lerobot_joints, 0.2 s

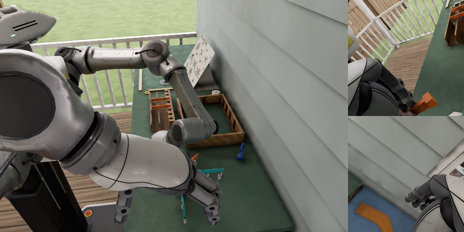R joints 5 97 44 113 99 -99 29, 443 -532 547, 0 0 -100, 100 0 0, 104, tips 9 -10 133, 25 112 135, 7 113 135, -11 113 131. L joints 102 7 -101 65 -52 105 23, 452 -96 205, -6 6 -100, 67 -74 -8, 1, tips 17 -41 134, 26 -58 136, 7 -58 135, -11 -47 60. Torso joints 772. Base. Camera 451 -729 852, 6 80 -59, 99 -10 -4
{"right_j1.pos": 5.5, "right_j2.pos": 96.8, "right_j3.pos": 43.6, "right_j4.pos": 112.7, "right_j5.pos": 99.0, "right_j6.pos": -98.9, "right_j7.pos": 28.7, "right_grip.pos": 100, "right_thumb_x.pos": 8.8, "right_thumb_y.pos": -10.0, "right_thumb_z.pos": 133.1, "right_index_x.pos": 24.9, "right_index_y.pos": 112.2, "right_index_z.pos": 134.9, "right_middle_x.pos": 6.5, "right_middle_y.pos": 112.7, "right_middle_z.pos": 135.3, "right_ring_x.pos": -11.4, "right_ring_y.pos": 113.1, "right_ring_z.pos": 131.4, "left_j1.pos": 102.1, "left_j2.pos": 6.6, "left_j3.pos": -101.1, "left_j4.pos": 65.2, "left_j5.pos": -51.9, "left_j6.pos": 105.1, "left_j7.pos": 23.1, "left_grip.pos": 1, "left_thumb_x.pos": 16.9, "left_thumb_y.pos": -40.6, "left_thumb_z.pos": 133.9, "left_index_x.pos": 25.9, "left_index_y.pos": -58.2, "left_index_z.pos": 135.6, "left_middle_x.pos": 7.1, "left_middle_y.pos": -57.9, "left_middle_z.pos": 135.3, "left_ring_x.pos": -11.1, "left_ring_y.pos": -47.0, "left_ring_z.pos": 60.3, "t1.pos": 771.8, "forward.pos": 0.0, "left.pos": 0.0, "turn_left.pos": 0.0}

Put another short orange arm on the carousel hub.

{"right_j1.pos": 5.5, "right_j2.pos": 96.8, "right_j3.pos": 43.5, "right_j4.pos": 112.8, "right_j5.pos": 99.0, "right_j6.pos": -98.8, "right_j7.pos": 28.9, "right_grip.pos": 100, "right_thumb_x.pos": 8.8, "right_thumb_y.pos": -9.9, "right_thumb_z.pos": 133.1, "right_index_x.pos": 24.9, "right_index_y.pos": 112.2, "right_index_z.pos": 134.9, "right_middle_x.pos": 6.5, "right_middle_y.pos": 112.7, "right_middle_z.pos": 135.4, "right_ring_x.pos": -11.4, "right_ring_y.pos": 113.0, "right_ring_z.pos": 131.4, "left_j1.pos": 99.6, "left_j2.pos": -0.3, "left_j3.pos": -102.1, "left_j4.pos": 55.9, "left_j5.pos": -51.6, "left_j6.pos": 104.0, "left_j7.pos": 23.5, "left_grip.pos": 0, "left_thumb_x.pos": 17.7, "left_thumb_y.pos": -53.0, "left_thumb_z.pos": 129.6, "left_index_x.pos": 24.1, "left_index_y.pos": -51.1, "left_index_z.pos": 132.9, "left_middle_x.pos": 6.2, "left_middle_y.pos": -52.8, "left_middle_z.pos": 132.4, "left_ring_x.pos": -11.0, "left_ring_y.pos": -46.3, "left_ring_z.pos": 60.4, "t1.pos": 772.2, "forward.pos": -0.1, "left.pos": -0.1, "turn_left.pos": 0.0}
